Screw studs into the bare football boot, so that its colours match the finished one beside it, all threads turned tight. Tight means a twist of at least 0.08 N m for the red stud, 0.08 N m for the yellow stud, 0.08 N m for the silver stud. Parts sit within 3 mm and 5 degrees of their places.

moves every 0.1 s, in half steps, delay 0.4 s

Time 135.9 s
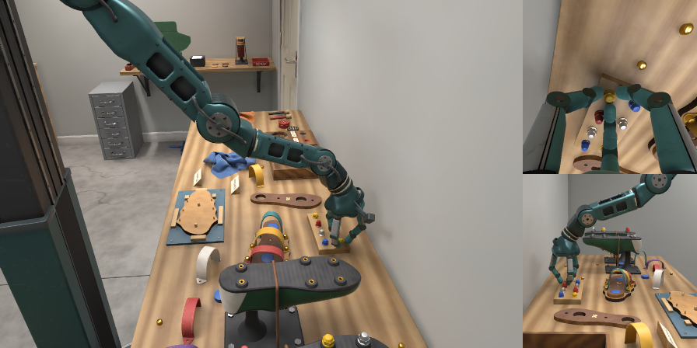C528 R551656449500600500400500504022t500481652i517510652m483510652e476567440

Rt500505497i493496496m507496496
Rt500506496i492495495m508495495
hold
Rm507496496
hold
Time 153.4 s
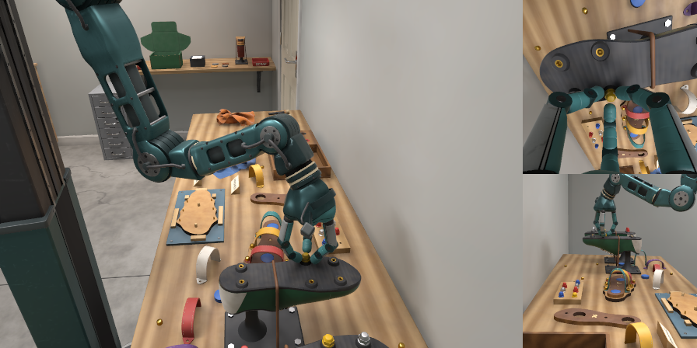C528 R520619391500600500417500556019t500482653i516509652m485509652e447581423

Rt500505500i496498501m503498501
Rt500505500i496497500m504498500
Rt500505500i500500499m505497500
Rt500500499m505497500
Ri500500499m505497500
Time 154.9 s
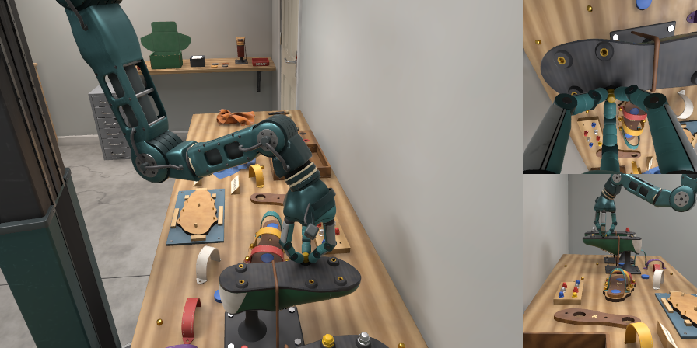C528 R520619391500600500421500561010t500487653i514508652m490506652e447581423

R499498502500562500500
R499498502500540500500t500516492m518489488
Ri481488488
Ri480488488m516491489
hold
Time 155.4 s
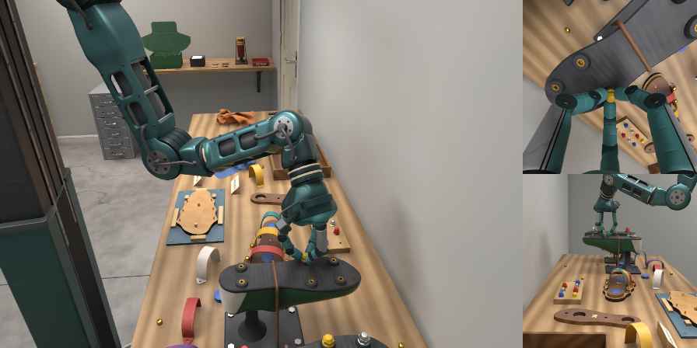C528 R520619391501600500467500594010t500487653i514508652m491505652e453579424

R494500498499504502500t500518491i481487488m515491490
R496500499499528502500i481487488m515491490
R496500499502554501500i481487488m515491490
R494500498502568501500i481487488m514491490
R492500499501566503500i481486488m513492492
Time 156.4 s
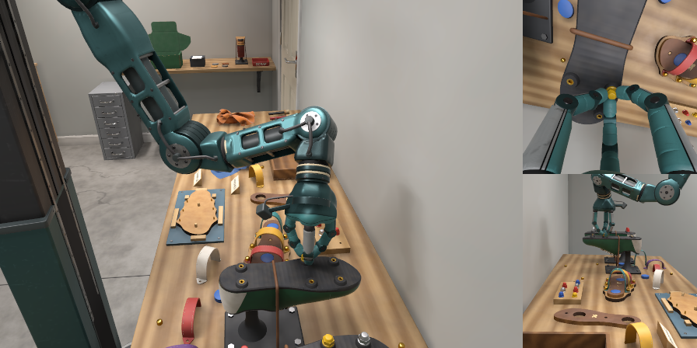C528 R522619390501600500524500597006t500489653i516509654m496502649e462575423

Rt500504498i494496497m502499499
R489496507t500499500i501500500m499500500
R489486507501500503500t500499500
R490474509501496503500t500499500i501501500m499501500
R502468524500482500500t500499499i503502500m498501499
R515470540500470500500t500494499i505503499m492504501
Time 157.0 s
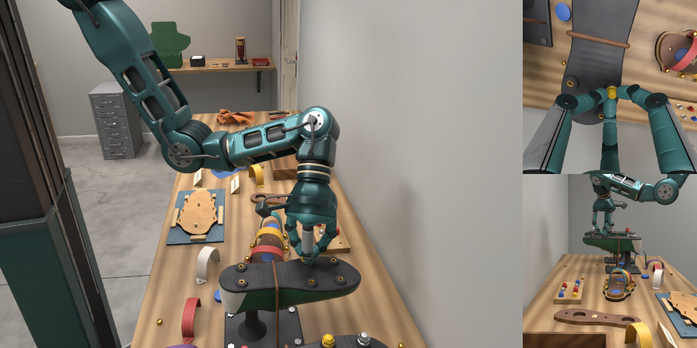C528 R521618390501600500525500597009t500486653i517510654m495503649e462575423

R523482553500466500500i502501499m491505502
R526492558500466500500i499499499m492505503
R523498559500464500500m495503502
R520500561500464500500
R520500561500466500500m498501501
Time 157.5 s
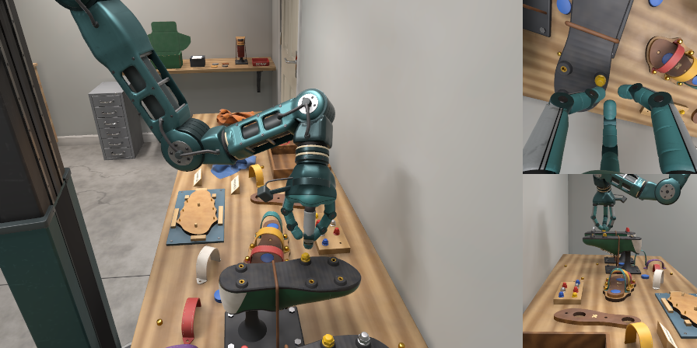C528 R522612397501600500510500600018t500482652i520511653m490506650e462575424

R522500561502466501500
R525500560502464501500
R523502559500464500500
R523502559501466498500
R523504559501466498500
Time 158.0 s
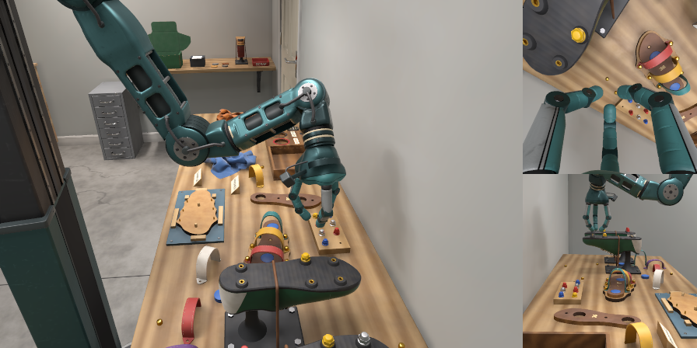C528 R529611415500600500474500597023t500480652i518510652m484510652e462576432

R521510559500466500500
R522518557502464501500
R521526554503464499500
R519530552501466498500
R518536549500466500500
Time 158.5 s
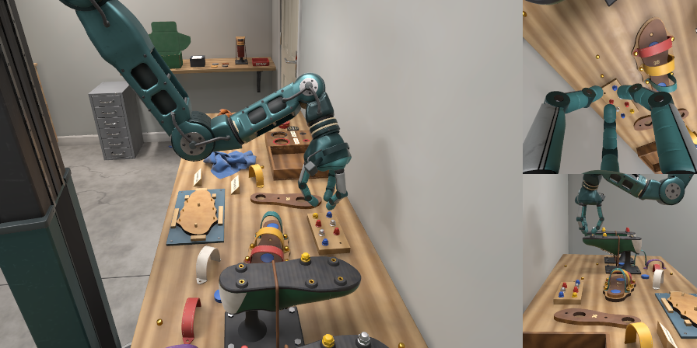C528 R534612430500600500447500585023t500480652i518510652m483510652e463575436

R519538547500466500500
R517540547501466498500
R517540547501466498500
R518540545503466499500
R518540545503466499500
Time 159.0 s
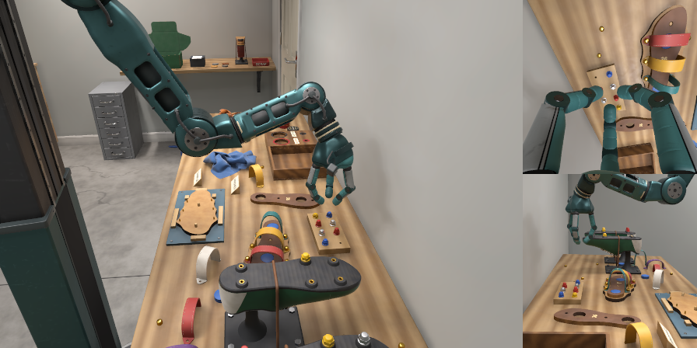C528 R540621445499600500420500560023t500480652i518510652m483510652e463574441

R518540545500464500500
R517540547500464500500
R517542547501466498500
R516542544501468498500
R513546539501474498500
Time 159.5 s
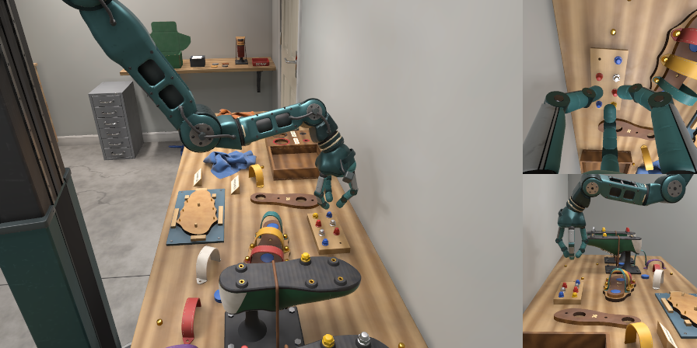C528 R544631457500600500406499534023t500480652i518510652m483510652e464574443

R511548529501482498500
R506544517
R502532505502498501500
R500518500
hold
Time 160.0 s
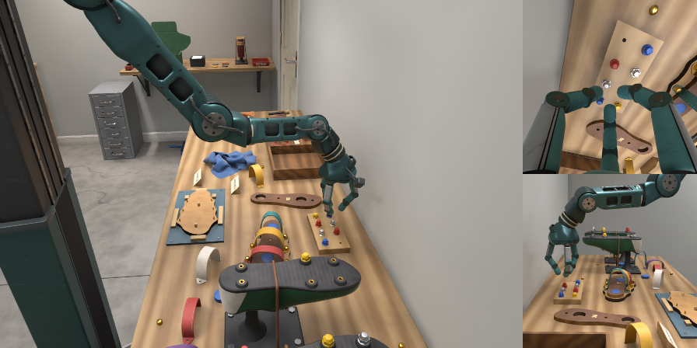C528 R549645469500600500400500504023t500480652i518510652m483510652e472568448

hold
hold
hold
hold
R499500496
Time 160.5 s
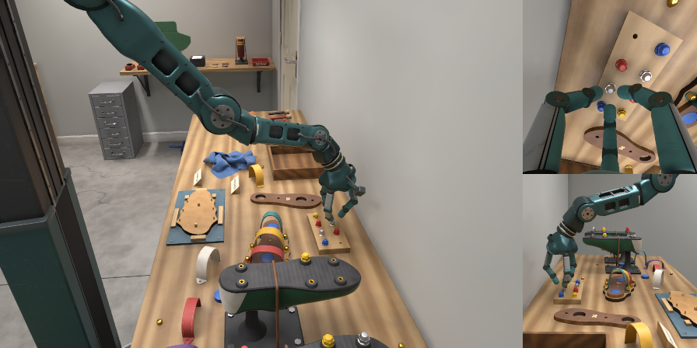C528 R549649470500600501400500503023t500480652i518510652m483510652e475566450

hold
hold
R500500500
hold
R500502500
R499512502
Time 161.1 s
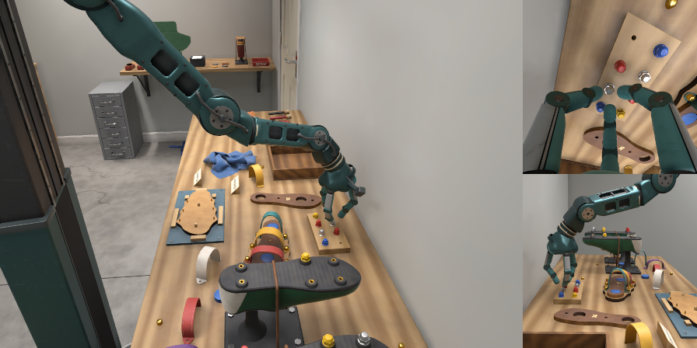C528 R549649469500600501400500504023t500480652i518510652m483510652e474566449

R497524503498500499500
R499526502
R501520503
R500514500
R500510500
R500504500
Ri499500500
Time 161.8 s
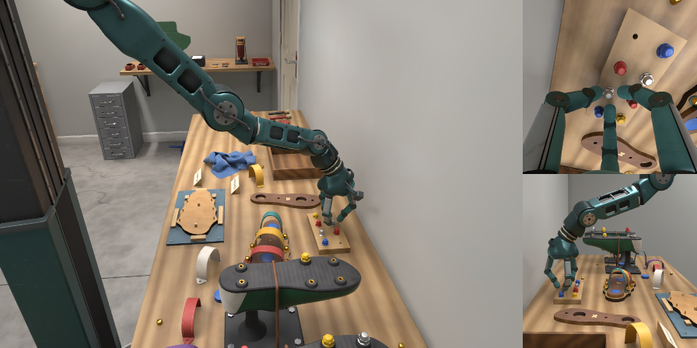C528 R549654469500600500400500503023t500480652i518510652m483510652e477564451

hold
hold
Rt500504500i496498500m504498500
hold
Rt500504500i496498500m504498500
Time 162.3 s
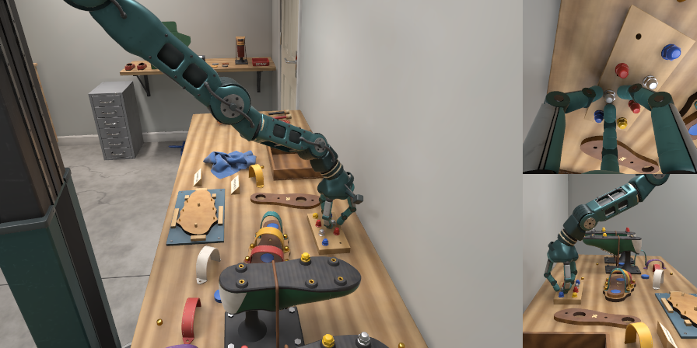C528 R549656470500600500400500504023t500480652i517510652m483510652e480561452

Rt500504500i496498500m504497500
Rt500499500i496498500m504498500
Rt500499500i499500500m502499500
Rt500504498i496498497m504498497
Rt500508497i492495495m508495495
hold
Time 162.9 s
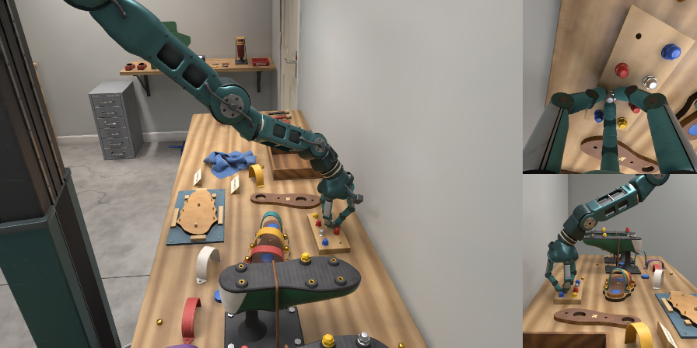C528 R549656470500600500400500504013t500484653i513508653m488507653e480561452

hold
hold
R500488500
R501472498501502498500
R499450496501508498500
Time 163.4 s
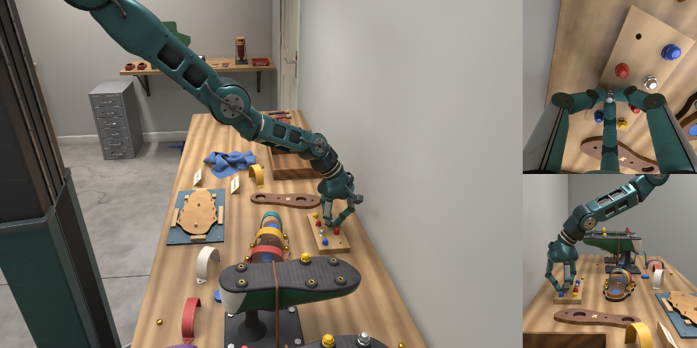C528 R549656470500600500400500504011t500485652i512507652m489506652e480561452

R497432486500516500500
R492424463499524502500
R491424437499528502500
R489426424500530500500
R488428417500530500500
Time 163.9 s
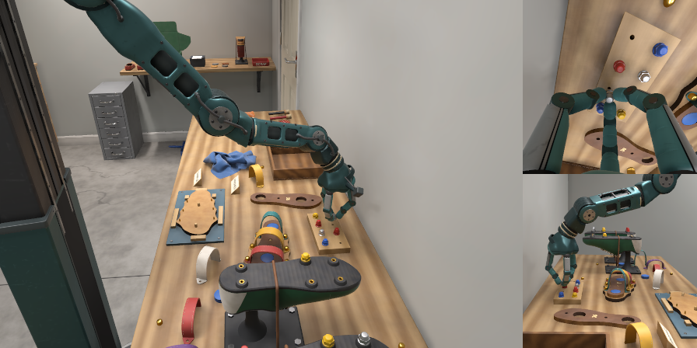C528 R549646468501600500400501510011t500485652i512507652m489506652e471568449

R487430414500530500500
R488430415499532502500
R488432415497532501500
R489436413497530501500
R485450407499530502500
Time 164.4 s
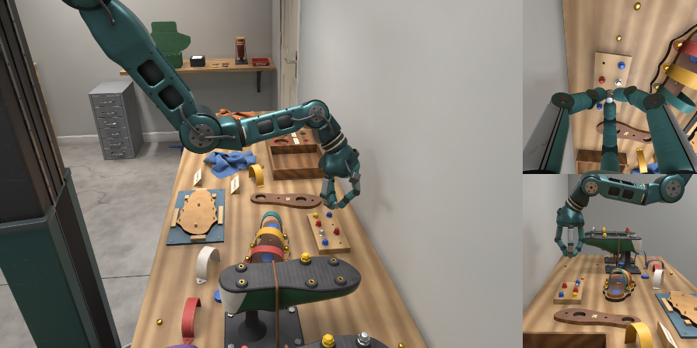C528 R546628451501600500406501534011t500485652i512507652m489506652e465573442

R485464401500530500500
R483480394500530500500
R482492391497530501500
R483500394497530501500i492497496m507497496
R483500394500530500500i492497496m507497496
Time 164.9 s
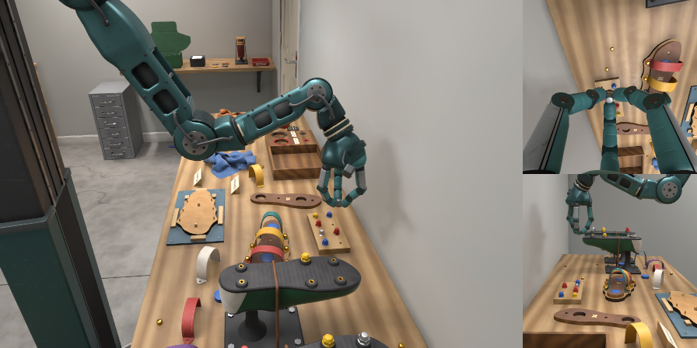C528 R541611424500600500421500561011t500485652i512507652m489506652e465574433

R483500394500530500500i492497496m507497496
R483500396498528499500t500507497i492497497m507498497
R485502407497522501500i492497497m507498497
R487506425498514499500i492497497m507498497
R492512452i492497496m508498497
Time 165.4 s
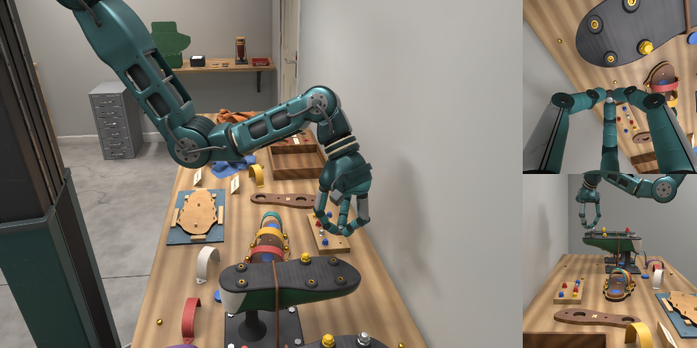C528 R537610397500600501439500579011t500485652i512507652m489506652e465574425

R496518477i492497496m508498497
R499512491i492497496m508498497
Ri492497496m508498496
Ri492497496m508498496
Ri492498496m508498496
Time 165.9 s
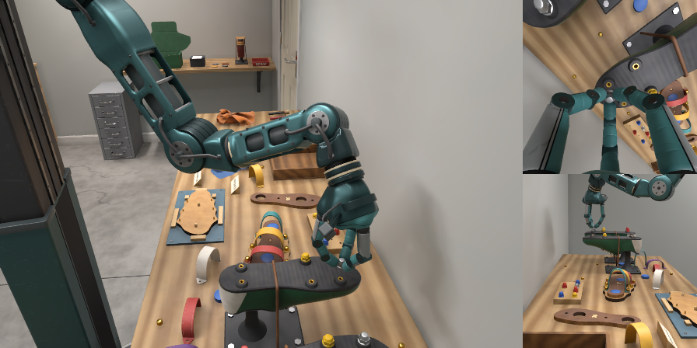C528 R534612377501600500451500587011t500485652i512507652m489506652e466572416

R499502502i492498496m508498497
R501508503501500503500i492498496m508498497
R502516505i492498496m508498496
R503518503i492498496m508498496
R499516502i492498496m508498496
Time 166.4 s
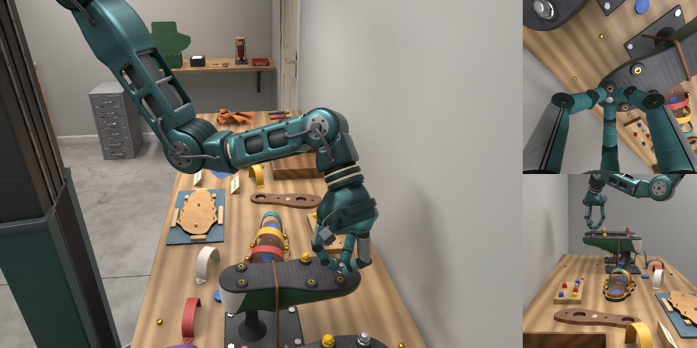C528 R534613377501600499451501587011t500485652i512507652m489506652e465572416

R498512499i491498496m508498496
R500510500500508500500i491498496m508498496
R500506500500546500500i491498497m508498497
R499504502500586500500i493498497m507498497
R502504501500608500500i493498497m508498497
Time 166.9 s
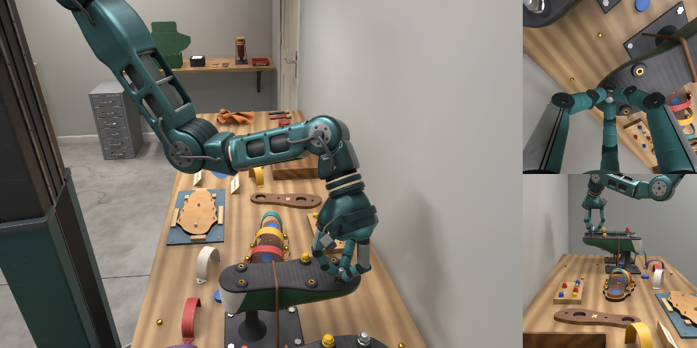C528 R534617377499600500451500587010t500485652i512507652m489506652e466572416

R502504501502612501500i493499497m508498496
R500504500500612500500i493499498m508498497
R499502502499604502500i493499498m507498497
R499498502499566502500i493499498m507499497
R499494502501526503500i492498497m508498497
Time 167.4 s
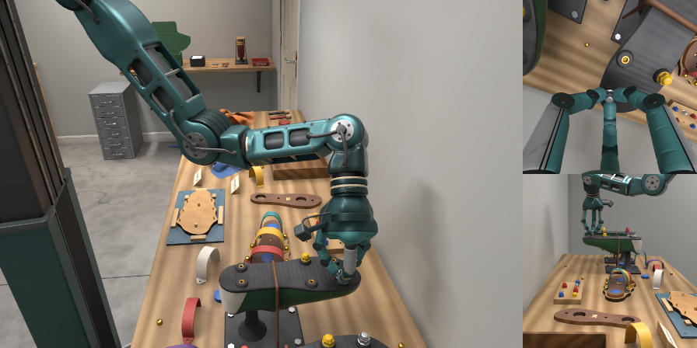C528 R535618377501600501523499597010t500485652i512507651m490506652e476565415

Ri492498497m508498497
R499496502t500505497i494499497m507499497
Rt500504498i495500498m505500498
Ri496500498m505499497
Rt500503499i497500499m504500498
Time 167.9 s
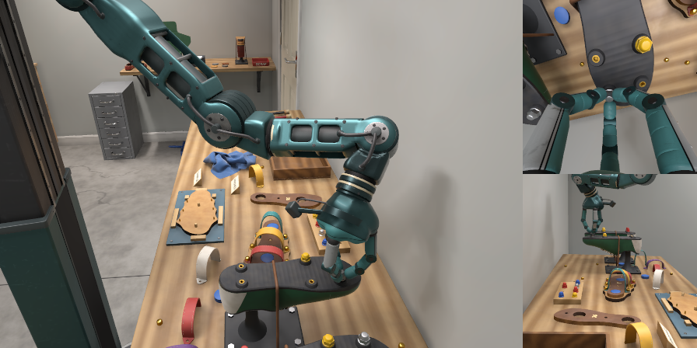C528 R535617377500600501567500574008t500486652i511506652m490506652e484557411

Rt500501500i499500500m501500500
Rt500499500i501500500m499500500
Ri501501500m499501500
Rt500498500i502501500m498501500
Rt500498500i502501500m498501500
hold
Ri502501500
R500500500500496500500i502501500m497502500
R500500500500482500500t500499501i503502501
R500500500500466500500
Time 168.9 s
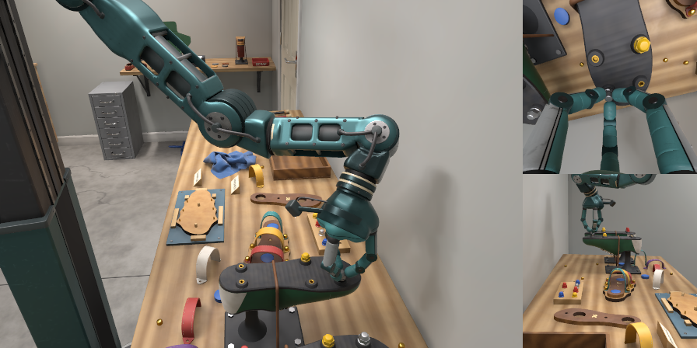C528 R534617377500600501567500574012t500484652i512507651m488507652e484557411

R500500500498458499500m499501501
R500500500498460499500
R500498500500474500500
hold
hold
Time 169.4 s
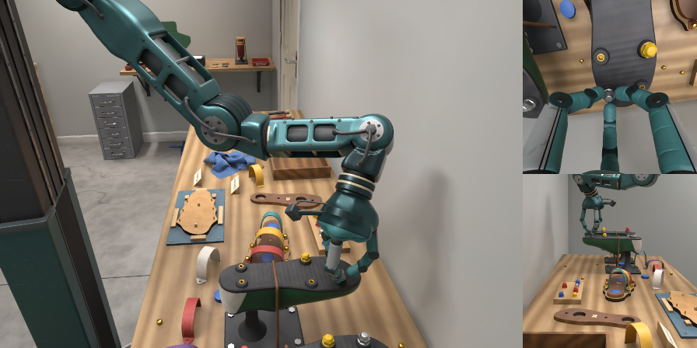C528 R534617377500600500550500587018t500483653i515509652m485509652e481560413

hold
R520504499t500499500
R532508499
R505504517
R468502531
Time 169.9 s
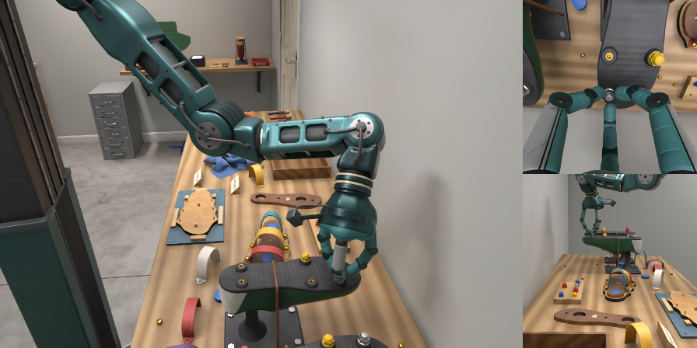C528 R535617377500600500540500592018t500483653i515509652m485509653e479562414

R459502524
R469504508t500506498
R484498469t500507498
R491500442t500503499
R513500458t500500499m502499499
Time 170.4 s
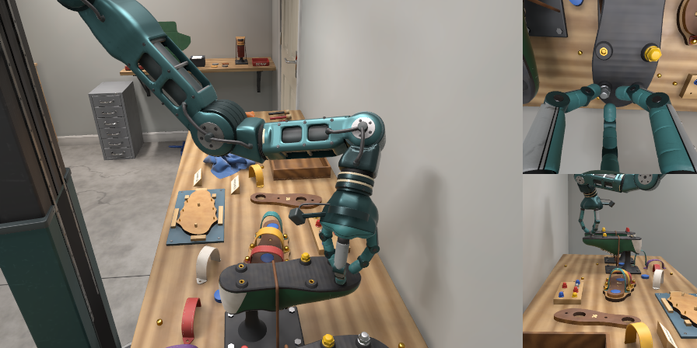C528 R533618380499600500540500592022t500477654i516509652m485509653e477564416

R530502494t500499500m507496497
R544498514
R543498522m501499500
R507498532
R467500539i493496497
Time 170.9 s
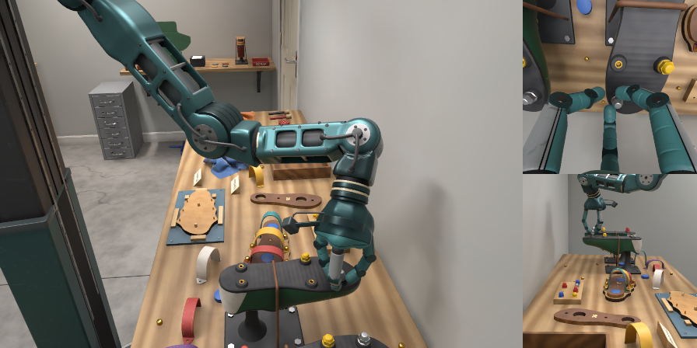C528 R534618374499600501540500592021t500483652i517510653m484509653e479561412

R458502523i498499499
R464508506
R478504473t500507498i501500501
R488500447
R510502461t500501500
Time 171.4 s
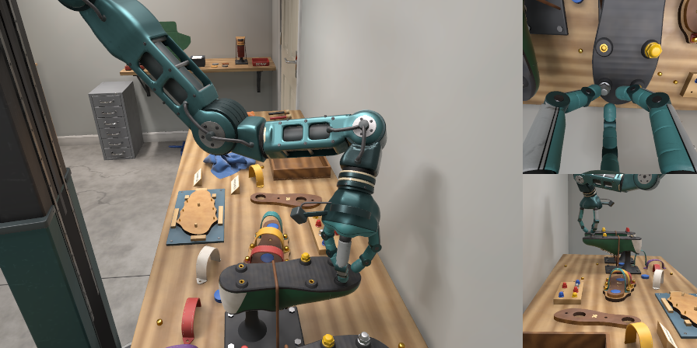C528 R535617380500600499540501592022t500476654i515509652m485509653e480562415

R532504495t500499500m507496497
R545500512m505497497
R543498518i498499499m501499499
R506498530i494496497
R465500538i493496497
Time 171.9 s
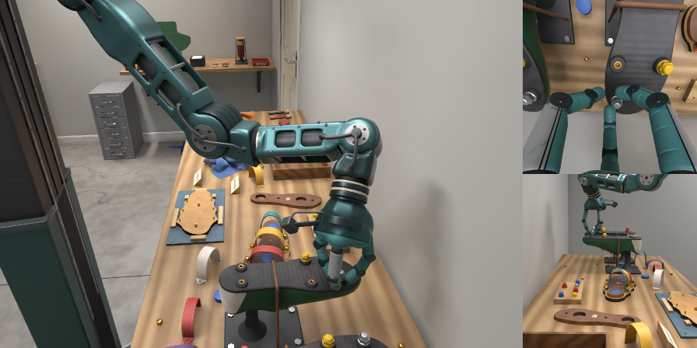C528 R534618374499600501540500592021t500483652i517510653m484509653e479561412

R457502525i498499499
R465506509
R481500470t500507498
R489500443
R510500461t500501500
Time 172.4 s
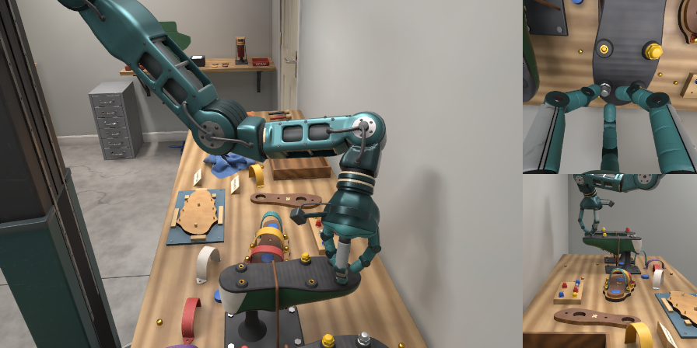C528 R535618380500600499540501592022t500476654i515509652m485509652e480562415

R531504496t500499501i501500501m507496498
R546500515
R544498520t500499500m501499500
R506498530i494496498
R463500538i494496497
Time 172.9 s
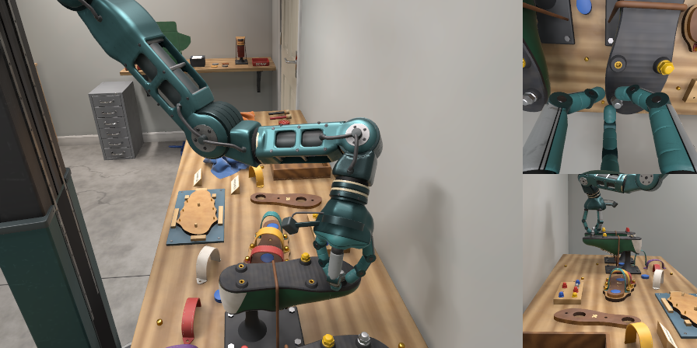C528 R534618374499600501540500592021t500483652i517510653m484509653e479561412

R458502523i498499499
R464506506t500506498m499500500
R479500471t500507498
R488500445
R512502462t500501500
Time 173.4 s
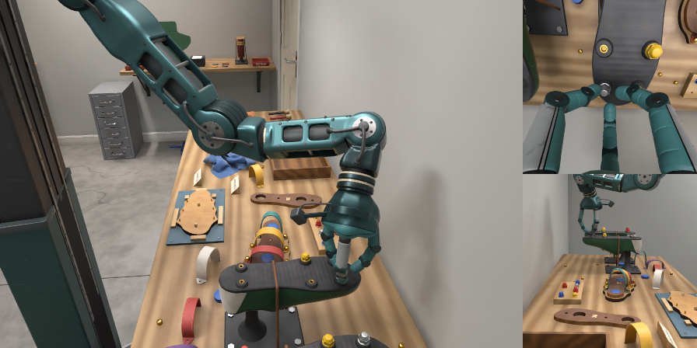C528 R534618380500600500540500592022t500476654i515509652m485509653e477564416

R532504495t500499500m507496497
R545500512m505497498
R544496518m502499499
R508498531
R465500538i493496497m499500500
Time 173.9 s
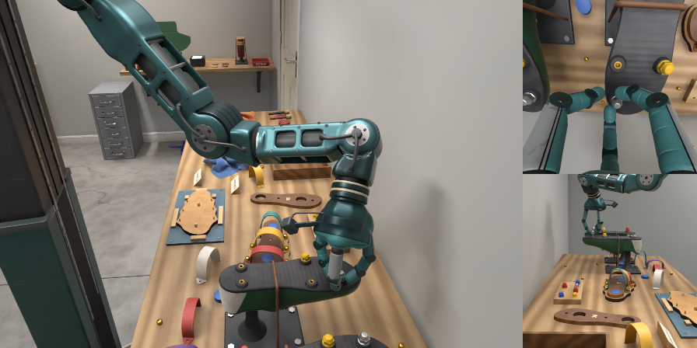C528 R534619374499600501540500592021t500483652i517510653m483510653e479561412

R457502525i498499499
R463508508
R479504475t500507498
R489500449t500504499
R495500456t500501500m502499500
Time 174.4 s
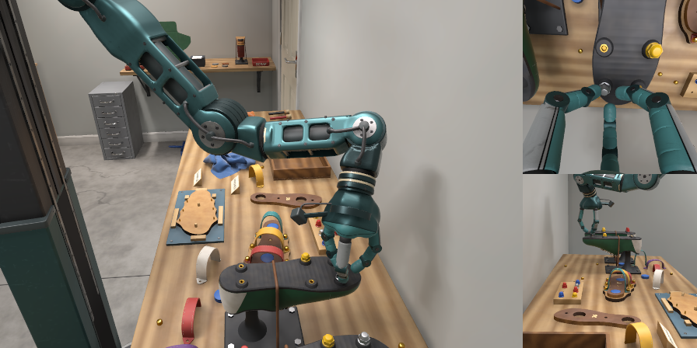C528 R534618380500600500540500592022t500477654i515508652m485509652e477564416

Rm506496498
R495502492t500499500m507496498
hold
Rm501500500
hold
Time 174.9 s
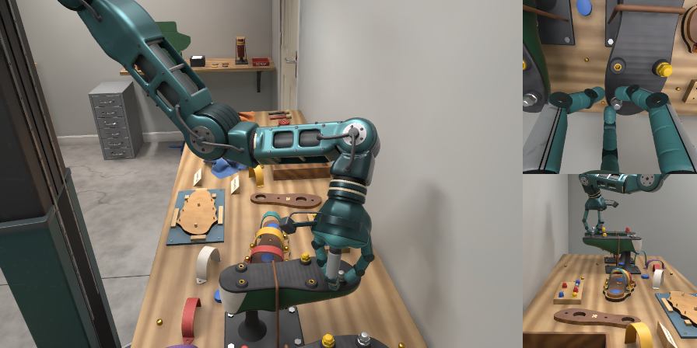C528 R532618373500600501540500592020t500483652i515509652m482510653e477564412

R503500503m499501500
R503500503
hold
Rm498501501
hold
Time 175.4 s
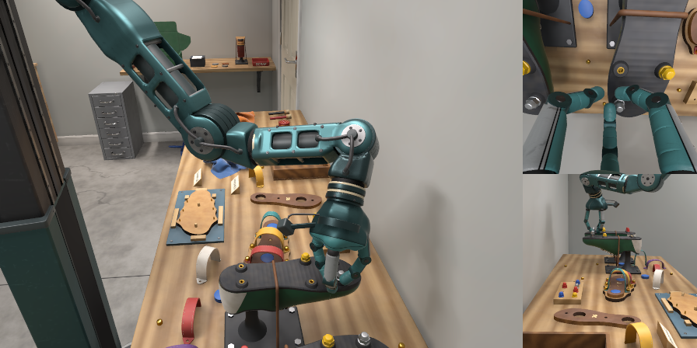C528 R531618373500600500540500592018t500482652i515509652m486508652e476564412

hold
R517500511
R536500517
R548500520
R544500518
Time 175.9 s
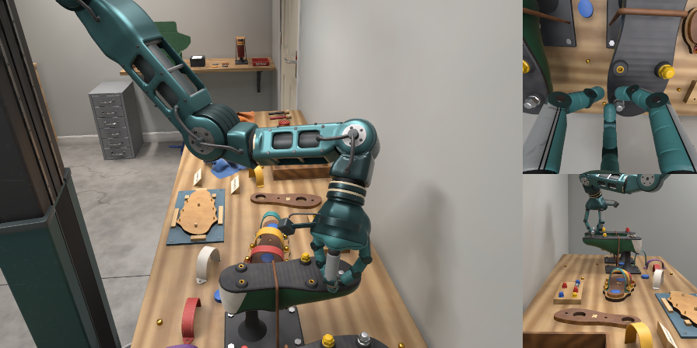C528 R531618373500600500540500592018t500482652i515509652m485509652e477564412

R506500525
R462500535
R455500524m500500499
R460508511
R477506477t500507499
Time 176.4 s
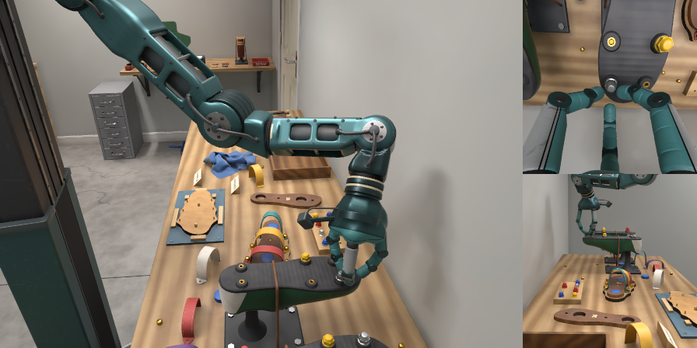C528 R539618379499600500540500592020t500482652i516509652m484509653e483559414

R490502445t500504499
R512500462t500501500m502499500
R532504495t500499500
R545500512m505497499
R543498518m501499500
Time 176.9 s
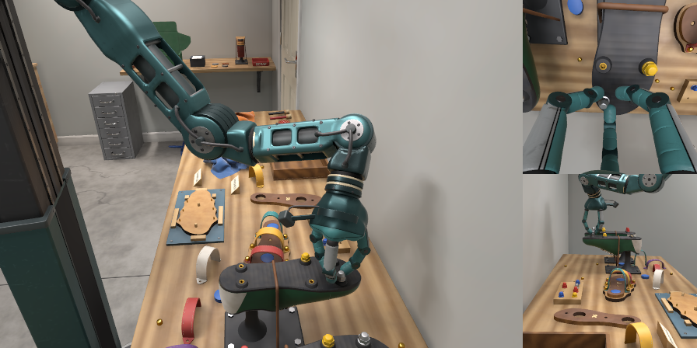C528 R532618376500600500539500592022t500483652i515509652m479512653e477564413

R504498529
R462500539i496497499
R457502525i499499500
R463508508
R478504473t500507498
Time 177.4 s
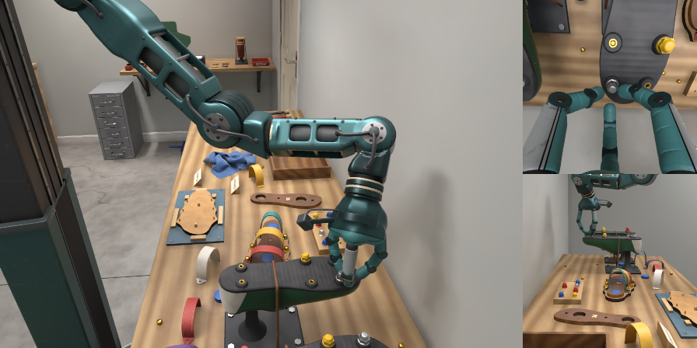C528 R539618377500600501540500592020t500482652i517510653m485509652e484558413

R489500447
R511502464t500501500
R532504495m506496498
R545500512t500499500m505497498
R543498518m501499499
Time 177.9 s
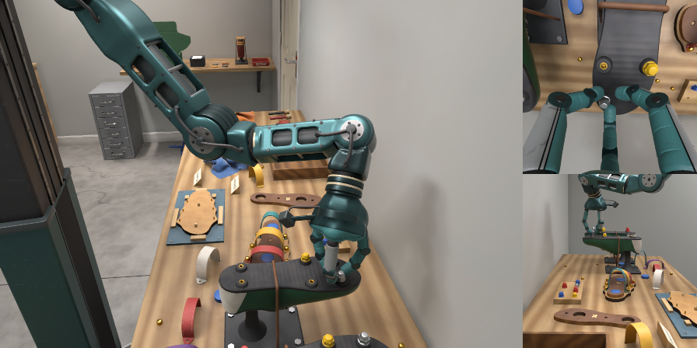C528 R532618378500600501539499592022t500482652i515509652m480512654e476565415

R504498529i495497498
R462500539
R457502525
R463508508t500505499
R478504473t500507498i501500500
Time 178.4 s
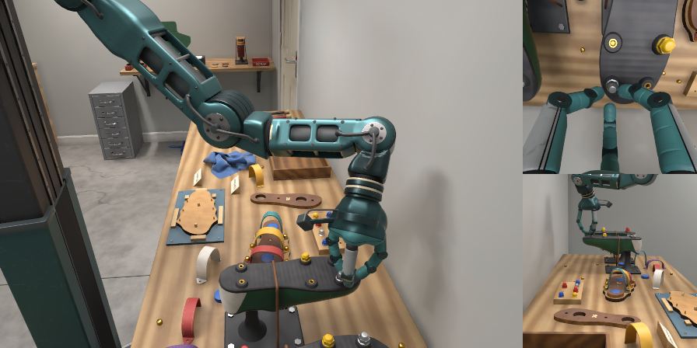C528 R539618377499600501540500592020t500482652i517510653m485509652e484558413

R490500445
R512500462t500501500m502499500
R530504494
R544500514t500499500m504498499
R542498520i498499499m501499499
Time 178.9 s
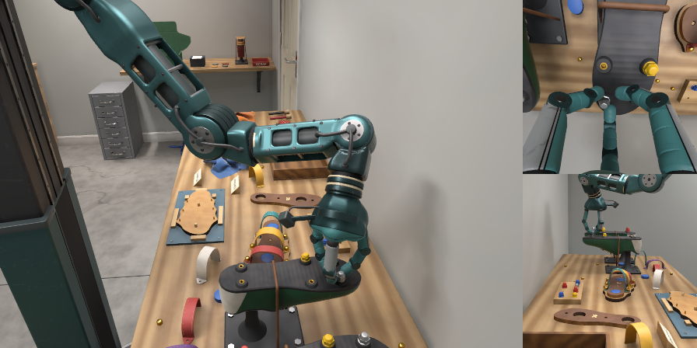C528 R532618378500600501539499592022t500482652i515509652m480511653e476565415

R504496529i494496498
R460500539m499500500
R456502522i499499500
R464510506t500502500
R493508491t500505499
